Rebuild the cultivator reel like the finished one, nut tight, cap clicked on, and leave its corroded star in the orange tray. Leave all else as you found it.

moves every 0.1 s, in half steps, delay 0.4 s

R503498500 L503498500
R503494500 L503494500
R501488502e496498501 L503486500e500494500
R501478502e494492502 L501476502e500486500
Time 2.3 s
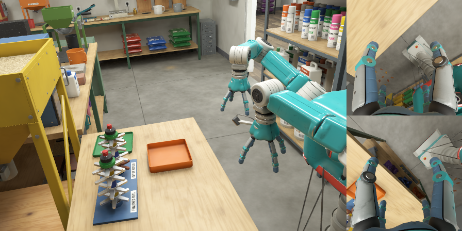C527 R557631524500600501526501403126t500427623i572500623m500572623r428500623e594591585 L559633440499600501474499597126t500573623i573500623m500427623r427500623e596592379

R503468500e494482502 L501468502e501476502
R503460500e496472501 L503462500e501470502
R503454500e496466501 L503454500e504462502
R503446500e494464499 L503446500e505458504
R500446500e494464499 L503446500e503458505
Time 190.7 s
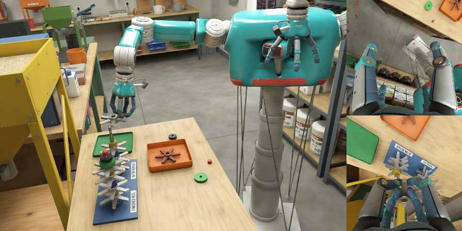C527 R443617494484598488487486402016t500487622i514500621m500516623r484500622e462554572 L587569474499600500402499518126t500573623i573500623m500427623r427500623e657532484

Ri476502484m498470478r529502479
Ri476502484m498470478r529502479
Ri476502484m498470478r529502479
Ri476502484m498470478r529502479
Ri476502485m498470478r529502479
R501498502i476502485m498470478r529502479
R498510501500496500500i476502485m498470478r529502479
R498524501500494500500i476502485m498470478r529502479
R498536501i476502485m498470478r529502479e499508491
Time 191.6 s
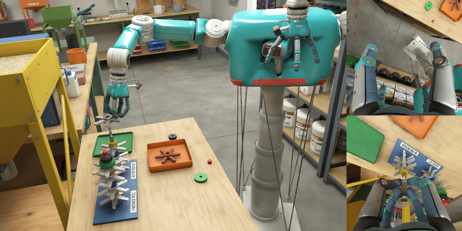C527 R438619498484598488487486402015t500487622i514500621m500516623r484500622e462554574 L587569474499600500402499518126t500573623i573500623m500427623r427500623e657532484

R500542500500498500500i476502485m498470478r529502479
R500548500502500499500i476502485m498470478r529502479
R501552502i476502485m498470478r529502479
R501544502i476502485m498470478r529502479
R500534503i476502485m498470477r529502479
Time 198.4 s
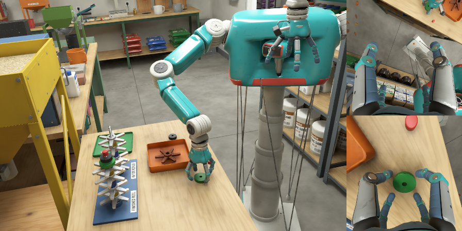C527 R513679477500600500543500410065t500461623i539500623m500539624r461500624e482594534 L587569474499600500402499518126t500573623i573500623m500427623r427500623e657532484

Rt500505500i495500500m500494500r506500500
Rt500505500i495500500
Rt500506500i495500500m500494500r506500500
Rt500506500i495500500m500494500r506500500
Rt500506500i495500500m500494500r506500500
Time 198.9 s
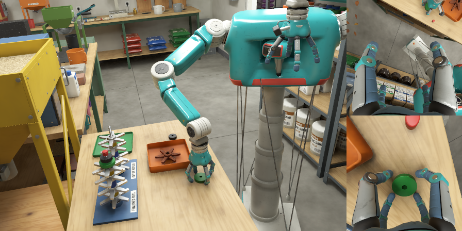C527 R513681477500600500543500410063t500461623i539500623m500538624r462500624e482595534 L587569474499600500402499518126t500573623i573500623m500427623r427500623e657532484

Rt500506500i495500500m500494500r506500500
Rt500501500i495500500m500499500r501500500
Rt500504499i495500499m500493498r506500498
Rt500509497i489500496m500486495r513500495
Rt500513494i483500493m500481492r519500492
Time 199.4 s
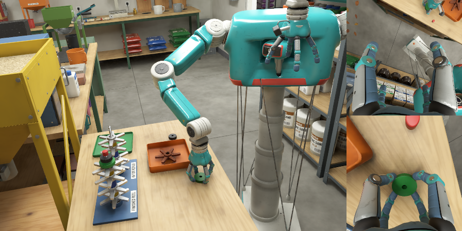C527 R513681477500600500543500410047t500470624i531500623m500531624r470500624e482595534 L587569474499600500402499518126t500573623i573500623m500427623r427500623e657532484

Rt500513495m500481493
hold
hold
R500476500
R498454501
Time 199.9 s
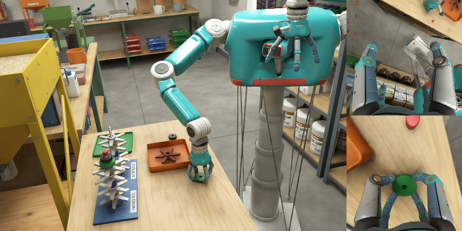C527 R513681477500600500543500410044t500471624i530500623m500529623r472500623e482595534 L587569474499600500402499518126t500573623i573500623m500427623r427500623e657532484

R486446500500496500500
R470446499500492500500
R446442497500490500500
R429436497500486500500
R419432496500484500500
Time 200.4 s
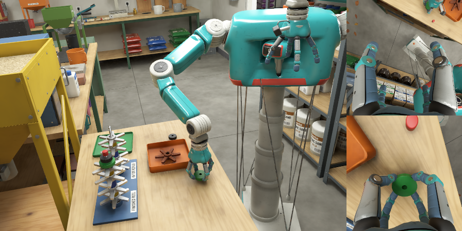C527 R513677477500600500543500410044t500472623i529500623m500529623r472500623e481593535 L587569474499600500402499518126t500573623i573500623m500427623r427500623e657532484

R415430494500482500500
R413428495500482500500
R413426495500482500500
R413428495500482500500
R413428495500482500500
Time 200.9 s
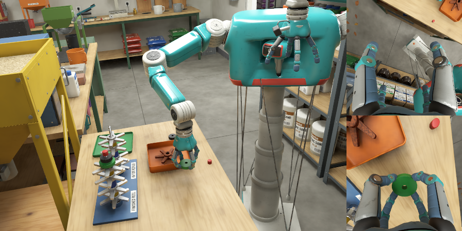C527 R497661475500600500552500415044t500472623i529500623m500529623r472500623e474582540 L587569474499600500402499518126t500573623i573500623m500427623r427500623e657532484

R415428494500482500500
R413428495500482500500e499466498
R413430495500482500500
R414432500500482500500
R413442513500482500500
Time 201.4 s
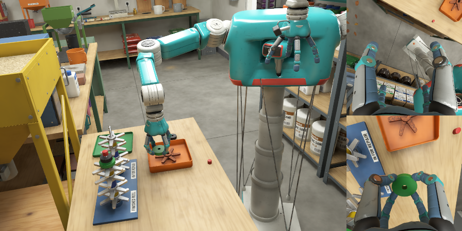C527 R474643473500600500566500425043t500472623i529500623m500529623r472500623e470573544 L587569474499600500402499518126t500573623i573500623m500427623r427500623e657532484

R412452528498480501500
R416470545498480501500
R425484556498484501500
R442494553501488502500
R461496538501490502500
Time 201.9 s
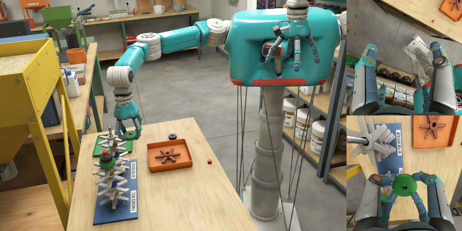C527 R450625473500600500577500437043t500472623i529500623m500529623r472500623e470566542 L587569474499600500402499518126t500573623i573500623m500427623r427500623e657532484

R481496518
hold
hold
hold
hold
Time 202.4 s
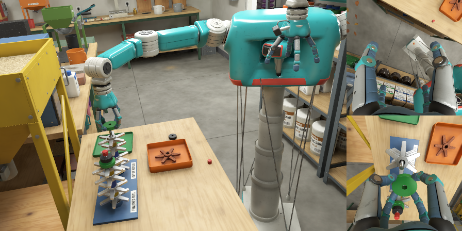C527 R432621484500600500586500448043t500472623i529500623m500529623r472500623e468564547 L587569474499600500402499518126t500573623i573500623m500427623r427500623e657532484

hold
R497500517
R495502531
R491500536
R494500529
R497506517
R499510506
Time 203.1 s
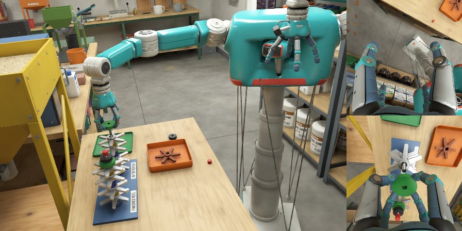C527 R431622486500600500586501449043t500472623i529500623m500529623r472500623e467564549 L587569473499600500402499518126t500573623i573500623m500427623r427500623e657532484

R500512503
R500512503
hold
hold
hold
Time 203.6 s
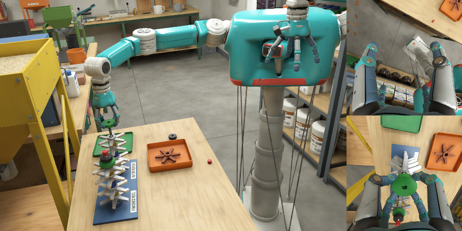C527 R430623492500600500586500449043t500472623i529500623m500529623r472500623e465564555 L587569474499600500402499518126t500573623i573500623m500427623r427500623e657532484

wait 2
R501512502e499500498
R501528502
R501538502
R500538500
R498528501
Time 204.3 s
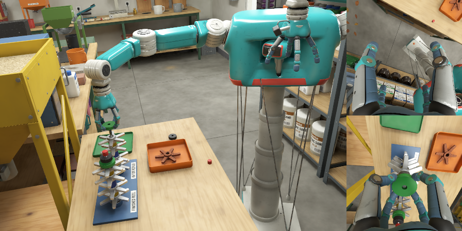C527 R429626492500600500586500449043t500472623i529500623m500529623r472500623e465565555 L587569474499600500402499518126t500573623i573500623m500427623r427500623e657532484

R500518503
R501508502
hold
hold
hold
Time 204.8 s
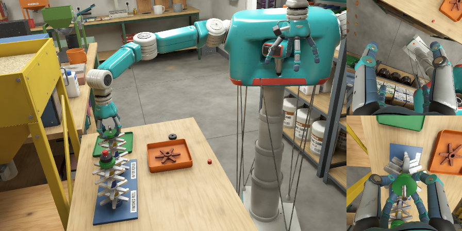C527 R429634492500600500586500449043t500472623i529500623m500529623r472500623e466568553 L587569474499600500402499518126t500573623i573500623m500427623r427500623e657531484

hold
Rt500506498i491500497m500491497r509500497
Rt500501500i499500500m500499500r501500500
Rt500499500i501500500m500501500r499500500
Rt500497500i502500500m500502500r498500500
Rt500496500i503500500m500503500r497500500
Rt500492500i508500500m500508500r492500500
Rt500492500i508500500m500508500r491500500
hold
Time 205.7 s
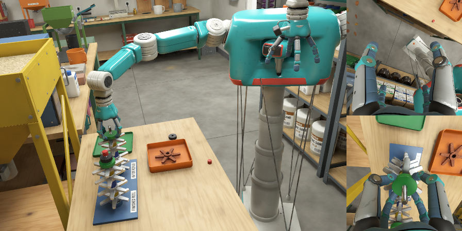C527 R429636492500600500586500449047t500470623i531500623m500531623r470500623e466569553 L587569474499600500402499518126t500573623i573500623m500427623r427500623e657531484

Rt500498500
Ri501500500
hold
hold
R500474503
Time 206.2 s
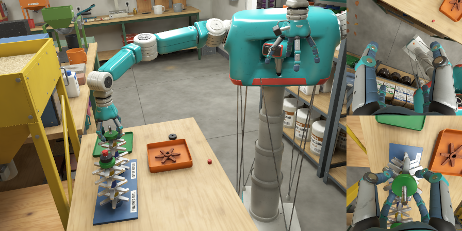C527 R429636492500600500586500449064t500461623i539500623m500539623r461500623e466569553 L587569474499600500402499518126t500573623i573500623m500427623r427500623e657531484

R500452503
R502438503
R505434504
R511446512500494500500
R519460523500488500500
R531470537500480500500
R543474550500472500500t500504500i496500500m500496500r504500500
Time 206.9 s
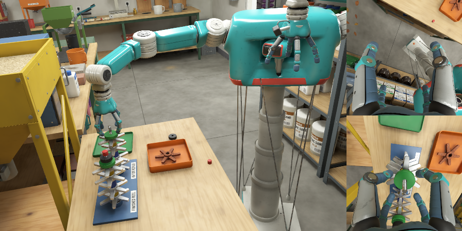C527 R429628492500600500586500449065t500461623i539500623m500539623r461500623e465565555 L587569474499600500402499518126t500573623i573500623m500427623r427500623e657531484

R551488557500466500500t500505500i495500500m500495500r505500500
R552502559500464500500t500505500i495500500m500495500r505500500
R553522558499464498500t500502499m500497499
R552540556500464497500t500506498i491500498m500491498r509500498
R548550554502462499500t500502499i497500499m500496499r503500499
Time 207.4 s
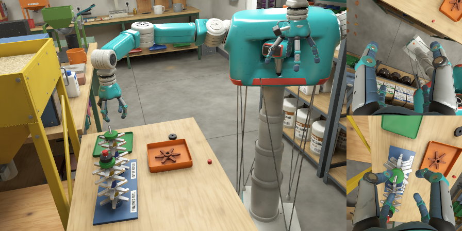C527 R436618499499600500592501461063t500462623i539500623m500539623r461500623e463557566 L587569474499600500402499518126t500573623i573500623m500427623r427500623e657531484

R547554552500462500500t500506499i492500498m500492498r508500498
R548556554500464500500t500498501i503500501m500503501r497500501
R548558554500464500500
R547556552500464500500
R547556552500464500500
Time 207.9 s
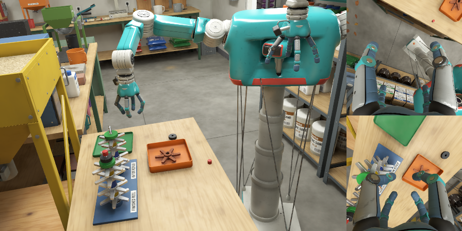C527 R450625514500600500600500495048t500469622i530500622m500530622r470500622e463549582 L587569474499600500402499518126t500573623i573500623m500427623r427500623e657531484

R547556552500464500500
R548556554500462500500
R547556555501462502500
R547556555501464502500
R547556552500464500500
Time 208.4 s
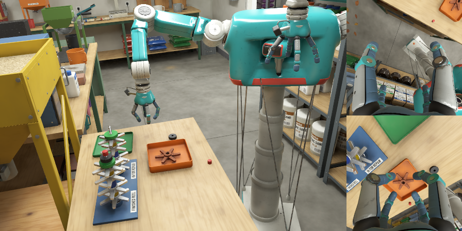C527 R463641528500600500596500529052t500467623i533500623m500532623r467500623e464546588 L587569474499600500402499518126t500573623i573500623m500427623r427500623e657531484

R549556551500464500500
R546554551500464500500
R542550549500468500500
R532538538500474500500
R523524525500482500500
